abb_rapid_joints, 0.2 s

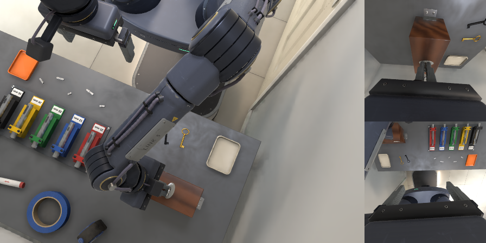R joints -51 19 -14 79 -11 95 38, 375 -39 1201, 0 0 -100, 0 -100 0, 110. L joints -18 58 1 66 -49 80 123, 587 153 941, 3 50 -87, -100 7 1, 5. Torso joints 515. Camera 564 192 1716, -20 -7 -98, -34 94 0
T_ROB_R: MoveAbsJ [-51.3,18.9,-13.6,78.6,-11.4,95.4,38.1], vmax, fine, tool0;
T_ROB_R: g_MoveTo 110.0;
T_ROB_L: MoveAbsJ [-18.0,57.5,1.2,65.5,-49.1,80.5,123.2], vmax, fine, tool0;
T_ROB_L: g_MoveTo 4.7;
Set_torso [514.5];

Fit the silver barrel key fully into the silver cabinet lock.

T_ROB_L: MoveAbsJ [-17.9,57.6,1.2,65.6,-49.1,80.2,123.3], vmax, fine, tool0;
T_ROB_L: g_MoveTo 0.0;
